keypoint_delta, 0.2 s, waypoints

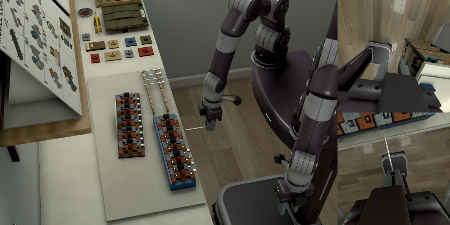R 148 1280 1159, -2 100 1, -20 -1 98, 11. L 348 1187 749, 0 100 1, -98 0 -20, 30. Base. Camera 1331, 0 72 69, 100 0 0

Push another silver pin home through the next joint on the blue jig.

R509501439499499507503500486 L500500499500500501500500501 B499501500
